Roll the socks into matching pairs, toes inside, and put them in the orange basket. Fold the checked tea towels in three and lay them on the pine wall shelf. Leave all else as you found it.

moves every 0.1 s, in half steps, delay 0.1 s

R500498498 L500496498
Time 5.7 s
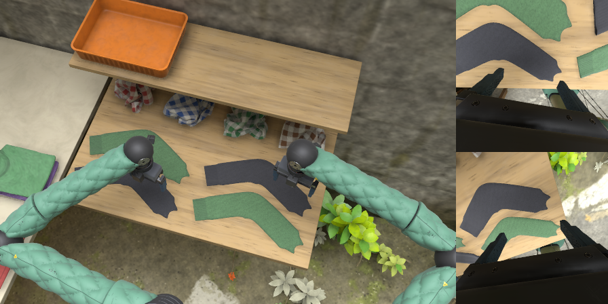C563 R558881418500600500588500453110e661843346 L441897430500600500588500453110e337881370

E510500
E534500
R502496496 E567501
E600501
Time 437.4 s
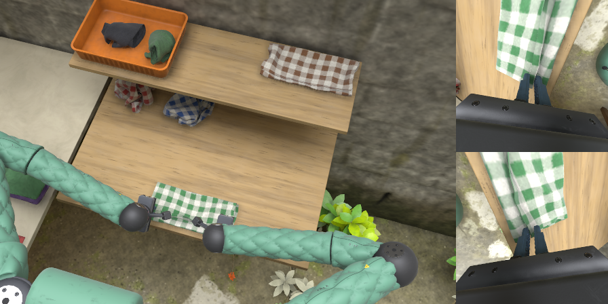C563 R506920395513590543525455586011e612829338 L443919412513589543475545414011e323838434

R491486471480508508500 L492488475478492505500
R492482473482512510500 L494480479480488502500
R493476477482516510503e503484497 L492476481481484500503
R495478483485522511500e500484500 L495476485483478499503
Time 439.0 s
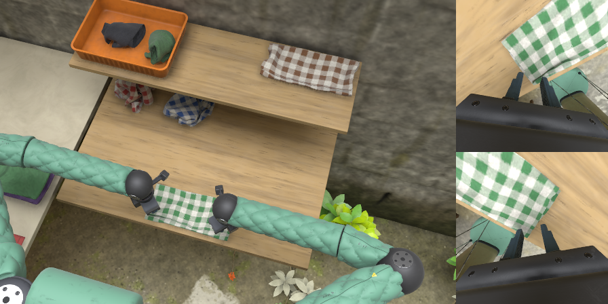C563 R506912396500599510589495546036e614827334 L443912415506599509550505413035e317840431

R504500513495534506504 L503500516493466498504
R504506511495534506500 L502504514493466498500
R504506513495534506500 L502506514493466498500
R504508513495532506500 L504508513493468498500
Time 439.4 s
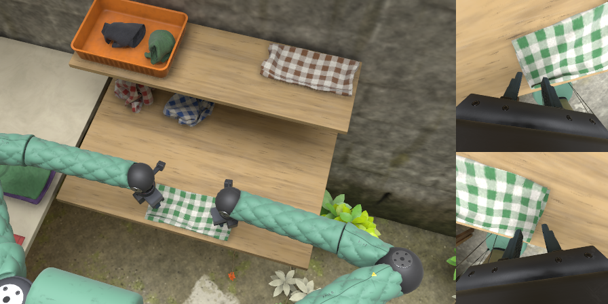C563 R507912400499600507597500522040e614829334 L444912419506600505570500429039e317841430

R504508513495532504503 L504508513493468498504
R504512513495532504500 L502512514494468500500
R504512511495532506500 L502514512494468500500
R504514511495534506500 L502514512493466498500
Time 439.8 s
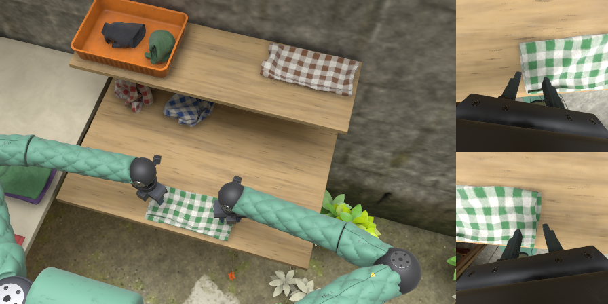C563 R509915403497600504600503499043e614832334 L445915422505600501585496447043e317844430

R504514511497532503503e496512507 L504514511493468498500e502514499
R503512510497526503500e495508510 L502512508496474499500e504510501
R502510506497518503500 L502508506498482499503e504508501
R501504502499510502500 L499504502499490498500
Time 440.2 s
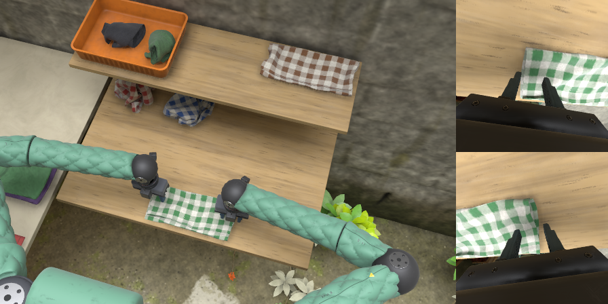C563 R510918405494600502597506476046e614834335 L445918424506600498594493468043e317846429

L498500501500496500500
hold
hold
hold
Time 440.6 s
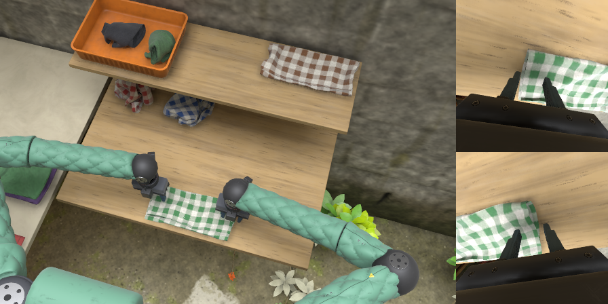C563 R510919406493600501596507472046e614834334 L445919425507600498596493472046e317847429

hold
R496504499500500500503 L499504496
R494512500500500500506 L501512496500500500504
R494516500 L501516496
R494516500502500499500 L501514496
L499510496
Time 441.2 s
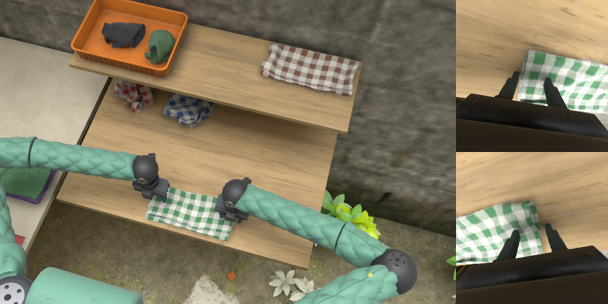C563 R509921406493600501596507472052e613836335 L446921425507600498596493472050e317848429

hold
hold
hold
hold
hold
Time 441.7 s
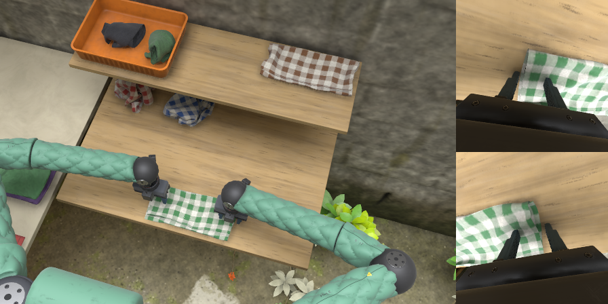C563 R508923406493600502596507472052e613837335 L446923424507600498596493472050e317849429

R499500498
R498502499 L499500498
R498502499 L499502498
R498502499 L499504498
R499504498 L499504498
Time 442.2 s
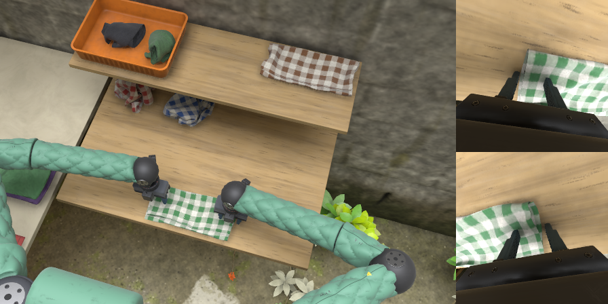C563 R508924406493600502596507472052e613837336 L446924424507600498596493472050e317849429

R499504498 L499504498
R498504499500500500492 L501504498502500499490
R494504500 L506504498
R490504501500500500483 L510504497499500498490
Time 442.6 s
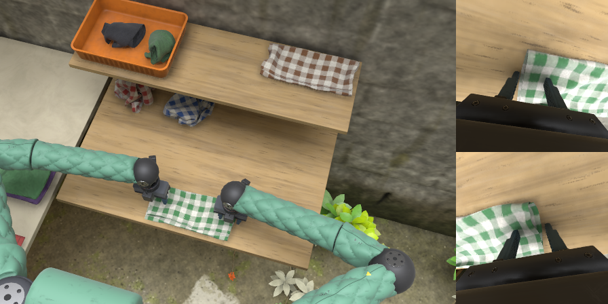C563 R508924406494600502596507472052e613837336 L446924424506600499596494472043e318850429

R488502502 L511502495499500498490
R487502504501500502490 L511502495499500498490
R486500502 L513502494499502498490
R490500501501500502490 L513502494499502498490
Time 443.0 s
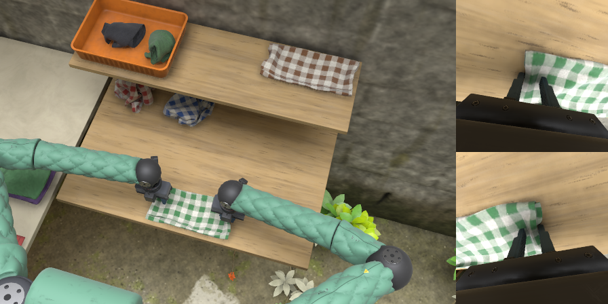C563 R506924407494600502596507472026e611838338 L447924424506600498596494472032e320850430

R489502499 L511500495499500498490
R490502501500500500492 L507500496499500498490
R488502502 L508502498500500500490
R488502502499500498494 L510502497500500500493
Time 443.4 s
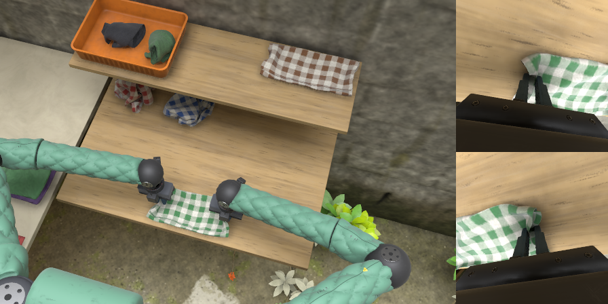C563 R504924408493600502596507472012e611838340 L450924423507600498596493472013e321851430

R489502499500500500494 L509502495500500500493
R491502499500500500494 L507502496500500500494
L503502497500500500494
L501502498500500500494
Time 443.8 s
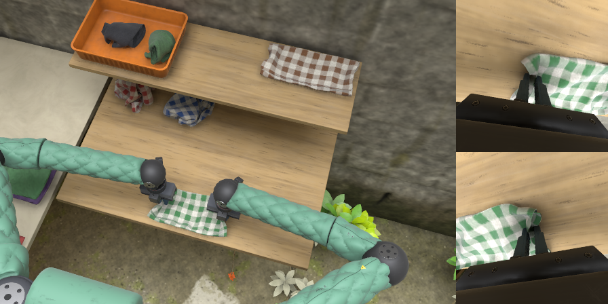C563 R502924408494600502596507472011e610839341 L451924423507600498596493472012e323851431

R498502499
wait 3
R499498498 L499498498
R499494498 L499494498
hold
hold
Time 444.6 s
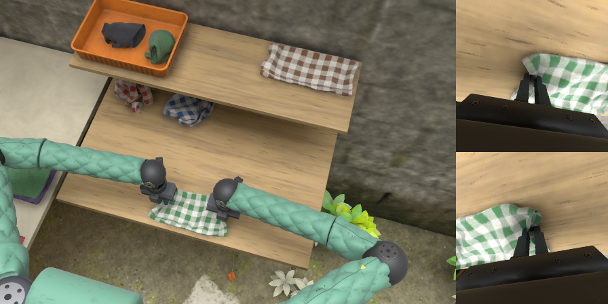C563 R502924408493600502596507472011e609839342 L452924422507600498596493472011e323851431

hold
R501484498 L496484501
R504472501 L497470505
R507456504 L499454509
